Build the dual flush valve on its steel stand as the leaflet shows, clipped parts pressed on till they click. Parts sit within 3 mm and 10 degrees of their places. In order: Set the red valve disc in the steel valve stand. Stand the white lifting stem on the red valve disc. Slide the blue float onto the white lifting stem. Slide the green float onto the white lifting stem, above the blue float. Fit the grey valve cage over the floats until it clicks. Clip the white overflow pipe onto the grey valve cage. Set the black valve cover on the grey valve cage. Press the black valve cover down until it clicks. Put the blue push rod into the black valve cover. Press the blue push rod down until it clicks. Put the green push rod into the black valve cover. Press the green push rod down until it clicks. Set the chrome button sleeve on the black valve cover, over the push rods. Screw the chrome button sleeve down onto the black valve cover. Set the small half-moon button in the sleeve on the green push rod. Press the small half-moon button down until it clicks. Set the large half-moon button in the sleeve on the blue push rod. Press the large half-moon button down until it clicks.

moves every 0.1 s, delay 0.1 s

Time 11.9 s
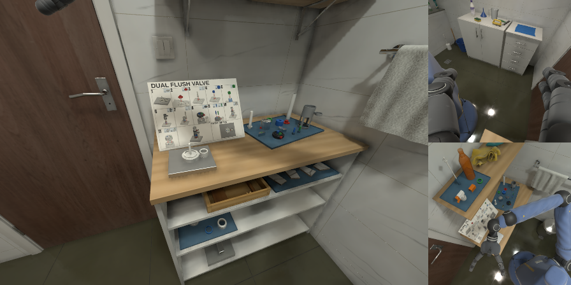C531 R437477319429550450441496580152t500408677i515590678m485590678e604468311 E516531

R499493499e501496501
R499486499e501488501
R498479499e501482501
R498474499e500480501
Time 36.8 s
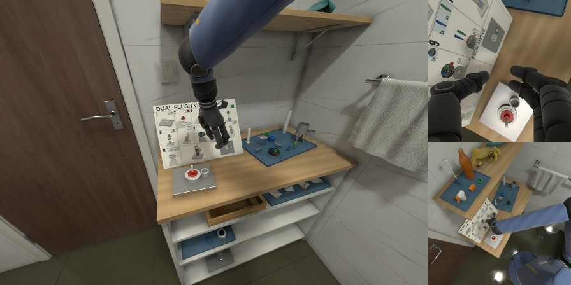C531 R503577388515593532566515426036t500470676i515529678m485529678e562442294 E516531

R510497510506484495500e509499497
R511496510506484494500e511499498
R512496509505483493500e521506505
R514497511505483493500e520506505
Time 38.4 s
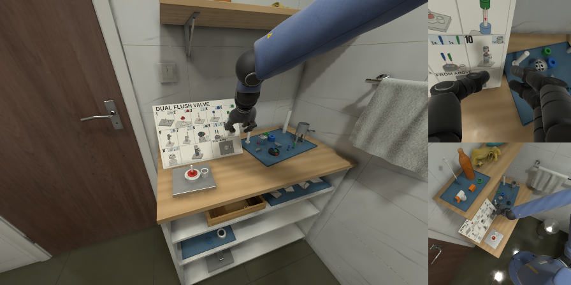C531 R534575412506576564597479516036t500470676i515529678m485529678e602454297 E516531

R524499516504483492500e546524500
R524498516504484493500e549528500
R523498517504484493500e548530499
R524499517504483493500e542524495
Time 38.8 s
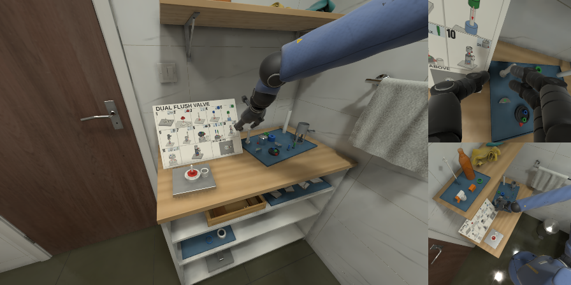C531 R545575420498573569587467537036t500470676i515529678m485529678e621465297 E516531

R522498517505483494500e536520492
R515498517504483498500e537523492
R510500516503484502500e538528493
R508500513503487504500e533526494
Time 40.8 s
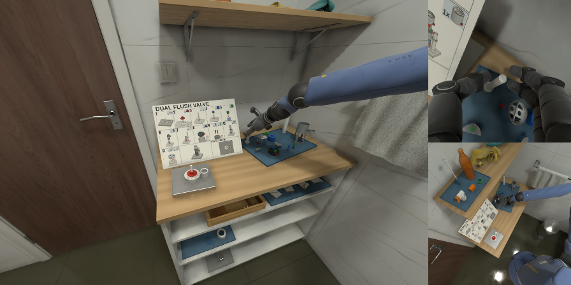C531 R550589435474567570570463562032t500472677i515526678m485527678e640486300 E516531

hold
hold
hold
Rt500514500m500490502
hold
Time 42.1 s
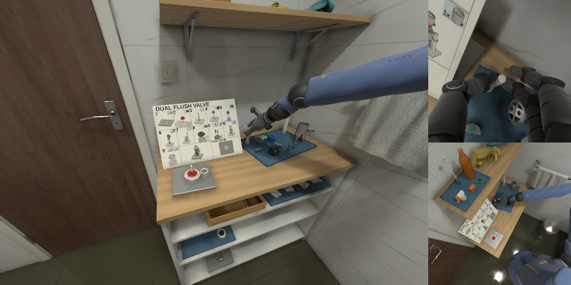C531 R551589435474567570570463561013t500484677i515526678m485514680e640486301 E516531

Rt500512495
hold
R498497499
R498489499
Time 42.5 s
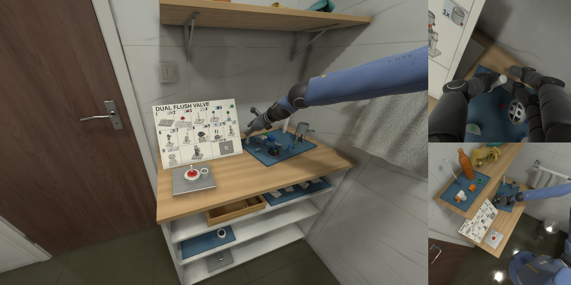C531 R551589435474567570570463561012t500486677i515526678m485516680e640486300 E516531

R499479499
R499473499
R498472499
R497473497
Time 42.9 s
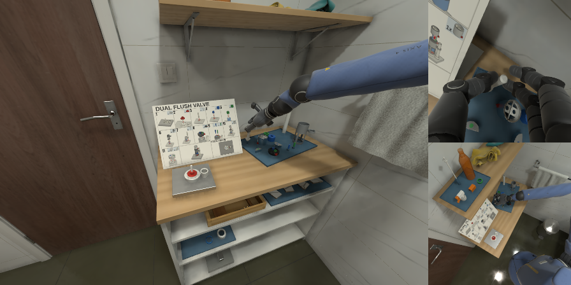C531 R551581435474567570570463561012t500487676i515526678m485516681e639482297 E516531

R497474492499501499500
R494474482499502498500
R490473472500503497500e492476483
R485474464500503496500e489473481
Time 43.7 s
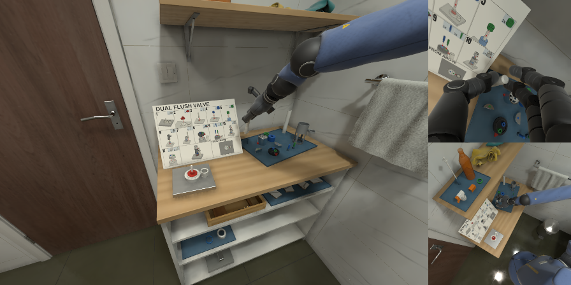C531 R539563414480568570571460559011t500488676i515526678m485517681e632464286 E516531

R460501466e485489501
R460501465499499501500e483489502
R460501465499498501500e482489502
R460501465499498501500e480488502
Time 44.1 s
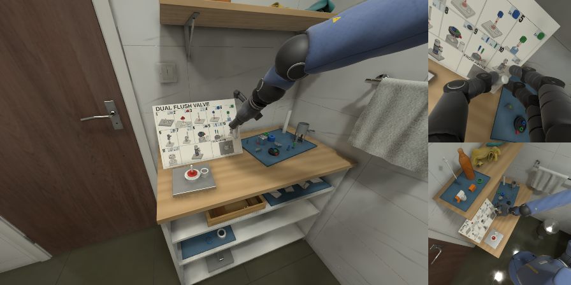C531 R522564399478568570571462559011t500488676i515526678m485517681e623458286 E516531

R460501466e478488503
R460501466500499501500e474487503
R459500466500499502500e472486502
R459500467e469485502
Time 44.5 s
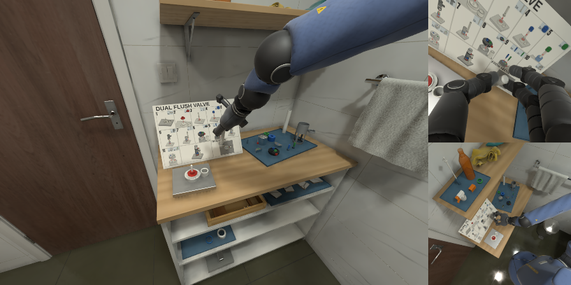C531 R506564384476568570570463561011t500488676i515526678m485517681e611451287 E516531

R459500468500499501500e465485502
R458500467e462485501
R460500468e460485500
R463500471e462487498
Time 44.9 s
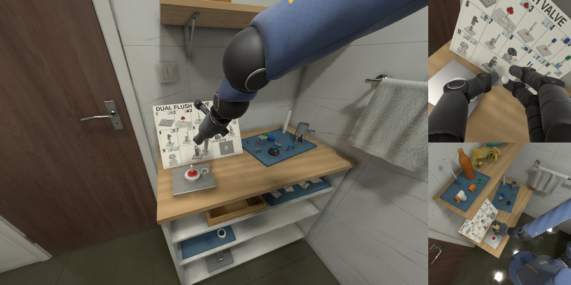C531 R488565371474567570570464561011t500488676i515526678m485517681e594443287 E516531

R469501476e467490498
R480506484
R490509492
R496507497
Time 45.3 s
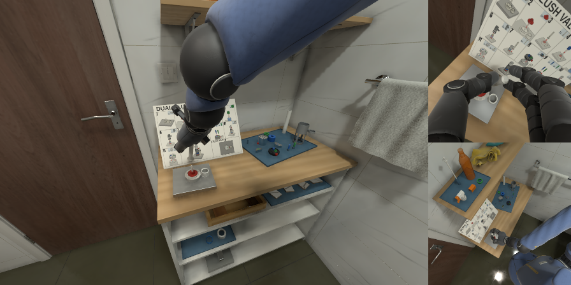C531 R478567362474567570570464561011t500488676i515526678m485517681e582440287 E516531

hold
hold
hold
hold
R499500500
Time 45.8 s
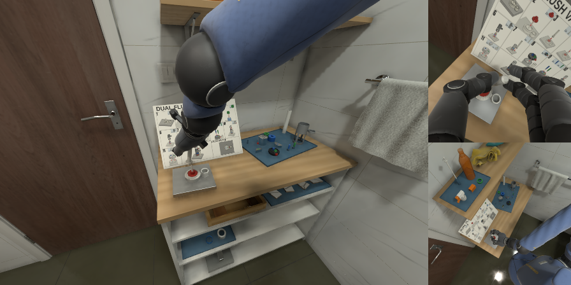C531 R477568362474567569570464561011t500488676i515526678m485517681e582441287 E516531

hold
R498500500
hold
hold
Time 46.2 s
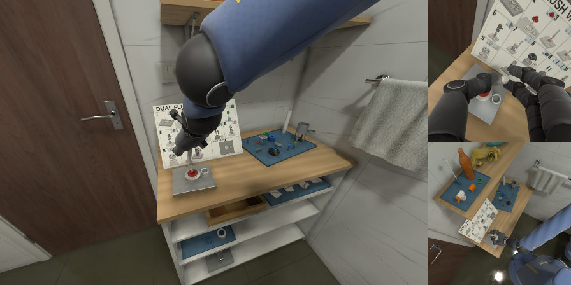C531 R477568362474567569570464561011t500488676i515526678m485517681e582441288 E516531

hold
R498499498503500496500
R498499498505500492500
R496500497505500490500
R497500498504500491500
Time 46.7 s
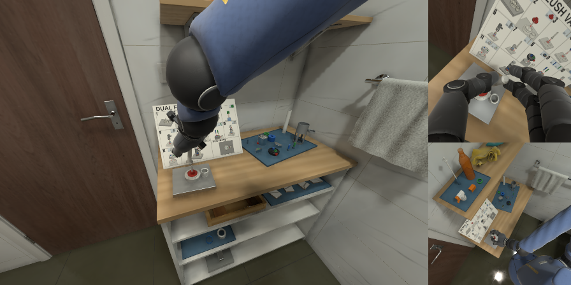C531 R477568362479566572567456560011t500488676i515526678m485517681e572438285 E516531

R499500499503500495500
hold
hold
hold
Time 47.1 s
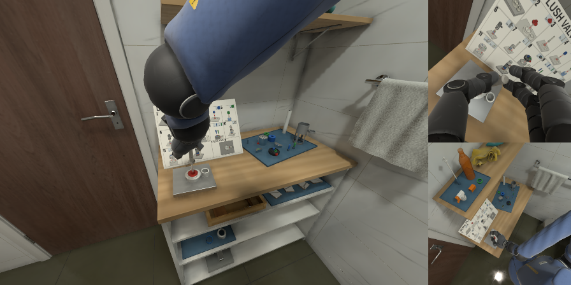C531 R477569362483565574564450558011t500488676i515526678m485517681e568437284 E516531

hold
R498501499500500499500
R499503500
R499503500
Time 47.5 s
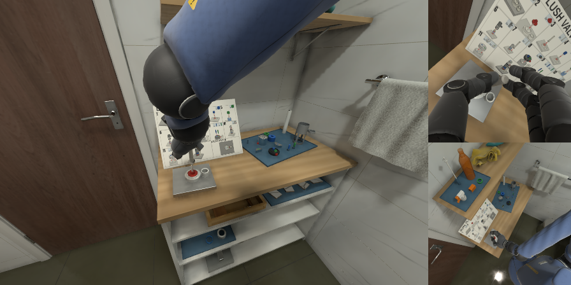C531 R476569362483565574564450558011t500488676i515526678m485517681e567437285 E516531

R499503499
R499502499
R499502499
R499503499
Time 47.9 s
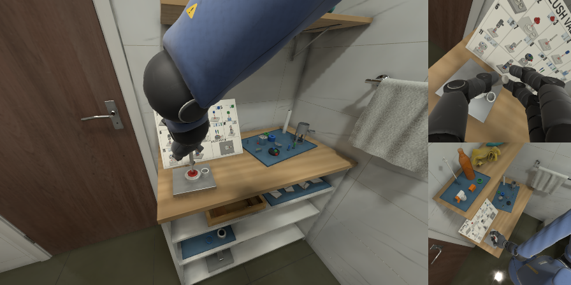C531 R477570362483565574564450558011t500488676i515526678m485517681e567437286 E516531

R499504500
R499505500
R499505499499500500500
R499504499t500496502
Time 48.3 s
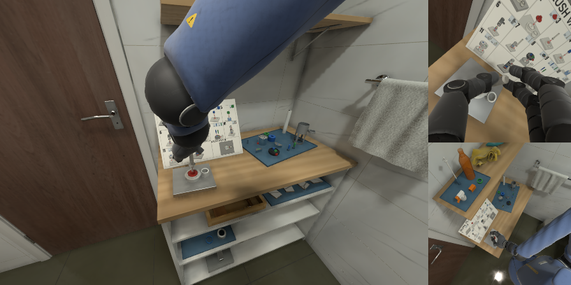C531 R477573362483565574564450558011t500488676i515526678m485517681e566438287 E516531

R499504500t500494503
R499505499t500493503
R499505499t500497501
R498505499t500504498
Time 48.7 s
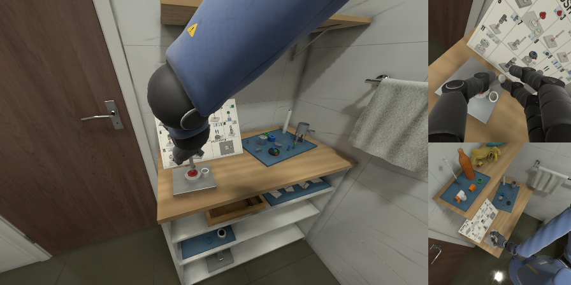C531 R477575362483566574564451559016t500480679i515526678m485511679e565439289 E516531

R498505500t500511496
R499505500
R499498499t500506498
Rt500507497
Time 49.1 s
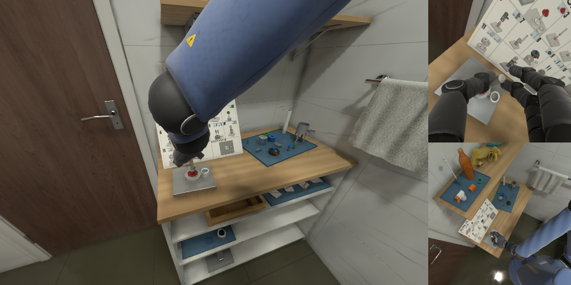C531 R477577362483565574564450559013t500484677i515526678m485514680e565440290 E516531

Rt500508497
Rt500511496
Rt500512496
Rt500513495
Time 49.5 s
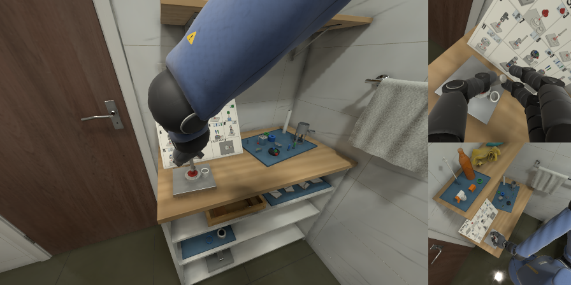C531 R477576362483565574564450559013t500485677i515526678m485515680e565440290 E516531

R499501499
R500502499
R500503499
hold
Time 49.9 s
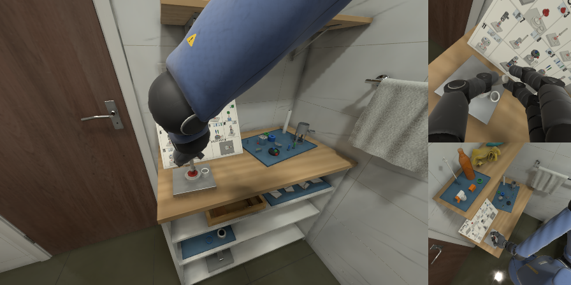C531 R477577362483565574564450559011t500488676i515526678m485517681e565440291 E516531

R499501499
hold
R499499499
hold
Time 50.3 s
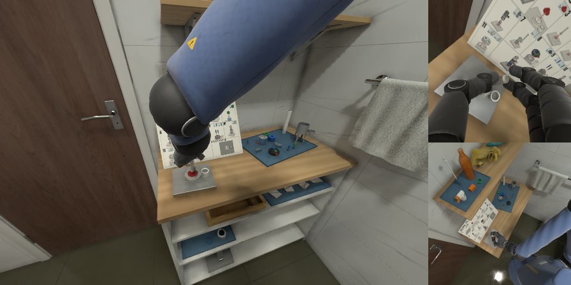C531 R477577361483565574564450559011t500488676i515526678m485518681e565440291 E516531

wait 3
Rt500498501m500488496
Rt500499500m500494498
Rt500501500m500501500
Rt500500499i500502500m500503500
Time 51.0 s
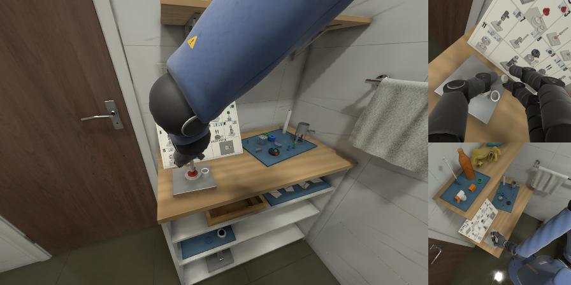C531 R477577361483565574564450559013t500486677i515526678m485517681e565440291 E516531

Rt500499499i500504500m500504500
Rt500497500i500505500m500504500
Rt500490500i500506500m500509498
Ri500502500m500505498
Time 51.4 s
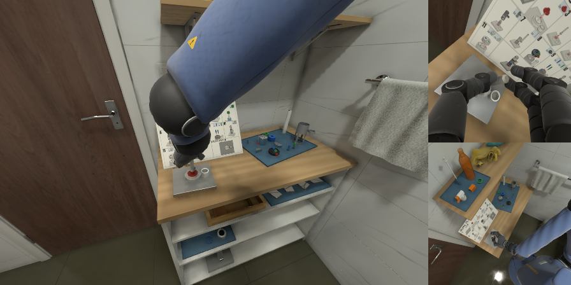C531 R477577361483565574564450559021t500483676i515531678m485523681e565440291 E516531

Rt500493500i500498500m500502498
Ri500495500m500498499
Ri500493500
Ri500493500m500498499
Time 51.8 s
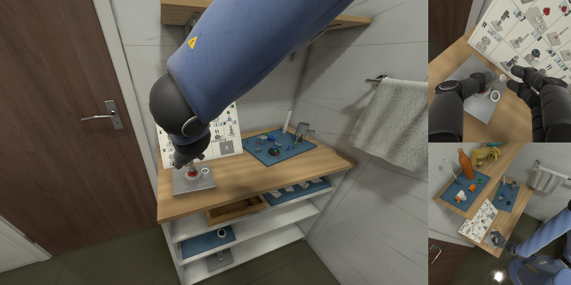C531 R477577361483565574564450559027t500476676i515528678m485524679e565440291 E516531

hold
hold
R499498499t500498500i500500499m500501500
R500489495t500490500i500509500m500509500
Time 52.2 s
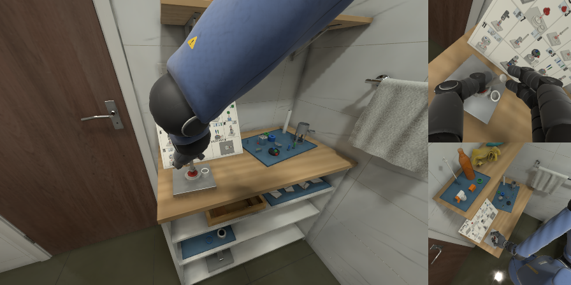C531 R477577361483565574564450559025t500476676i515523678m485523678e565440290 E516531

R502478491t500486500i500514500m500514500
R507470492498500502500t500488500
R514469498496501504500e549497483
R525475511495504506500e555504489
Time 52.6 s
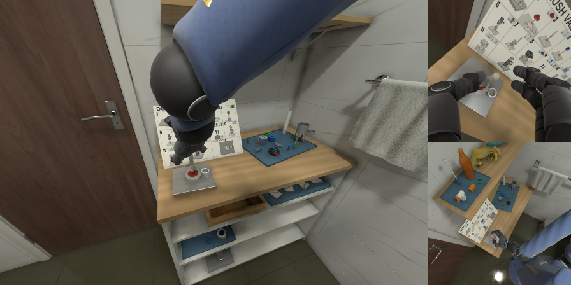C531 R481566359481567572566454560051t500462676i515536678m485536678e577437283 E516531

R533483523494508507500e552510497
R535491532495512507500e540511503
R535496535497514506500e525511506
R535498536498515505500e518510508
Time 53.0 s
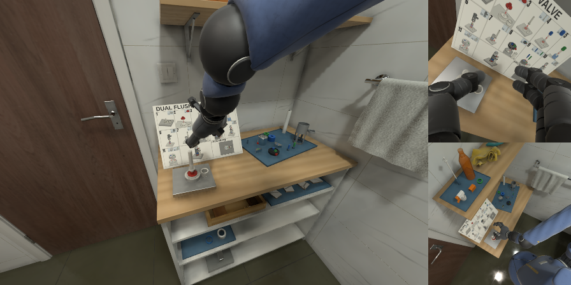C531 R496562371485570570579465551053t500462676i515537678m485537678e594441283 E516531

R536498536498516505500e515509508
R537499536498517505500e513510509
R537499536499516505500e513511509
R536498536499516506500e513511509
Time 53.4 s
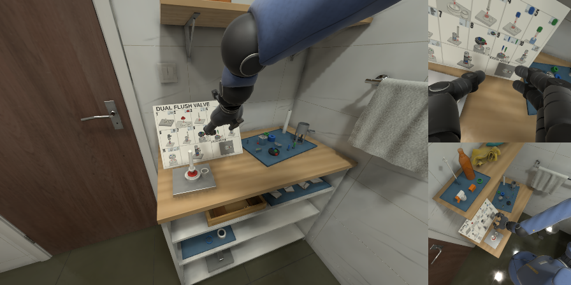C531 R513562387496572570591474532053t500462676i515537678m485537678e601446286 E516531

R536498536499516506500e513512510
R536498536500515506500e512512511
R537499536500515506500e511513511
R537501535500516506500e509513513
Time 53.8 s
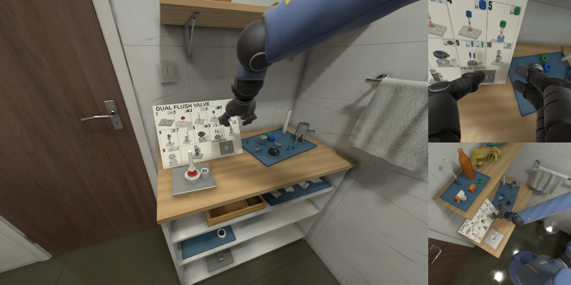C531 R529562403504573568598484511053t500462676i515537678m485537678e606451290 E516531

R537504535500516505500e505514515
R537509532499516502500
R537515529499515501500
R537519527499515499500
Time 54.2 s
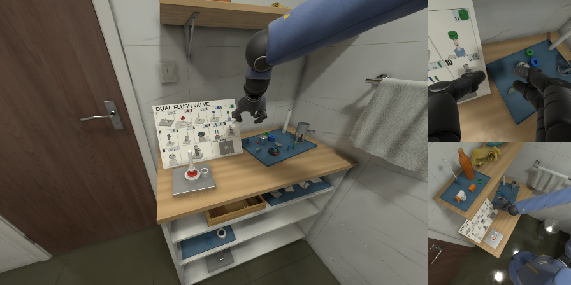C531 R547566417516575564599490488053t500462676i515537678m485537678e607456296 E516531

R538522526499515498500
R537523525499515498500e501529531
R537523525499515498500e502533533
R538524525498515497500
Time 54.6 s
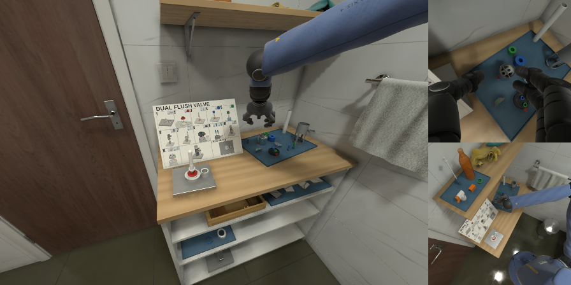C531 R564576428530576557593488467053t500462676i515537678m485537678e607467308 E516531

R537523525498515497500
R535521524499515497500
R532520522499514497500
R526517518499511498500
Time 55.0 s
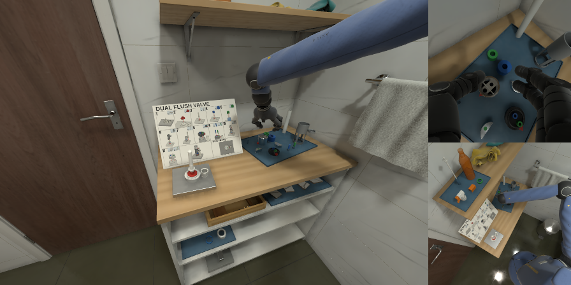C531 R581586438544577546584484448053t500462676i515537678m485537678e602476319 E516531

R519512513499508498500
R510505506
hold
hold
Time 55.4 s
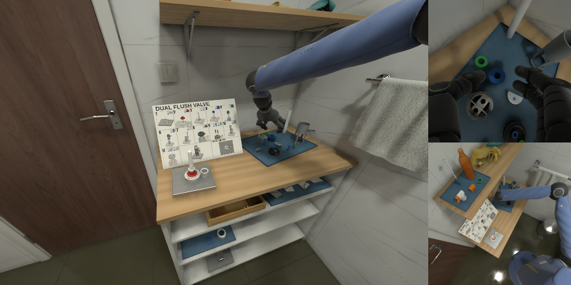C531 R586590442548577542580482442053t500462676i515537678m485537678e600480322 E516531

hold
R501507502500501500500
R503514505
R504517506
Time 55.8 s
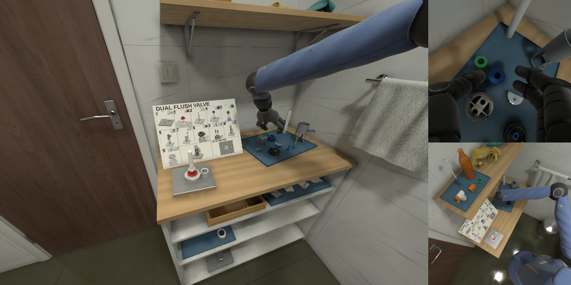C531 R587593443549577542579482441053t500462676i515537678m485537678e600483324 E516531

R504515504
R503513503501500500500
R502511502e507516507
R502510502e509518507
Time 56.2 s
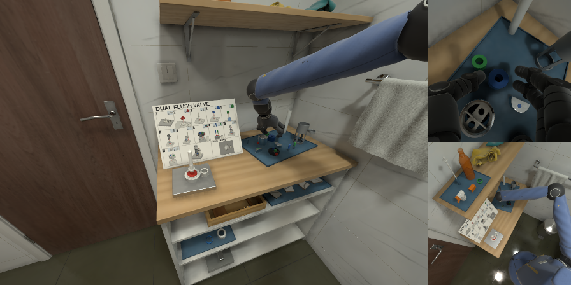C531 R589600445549577542579482441053t500462676i515537678m485537678e602487327 E516531

R502509502e509518507
R502508502e506514506
R501506501
R499503500
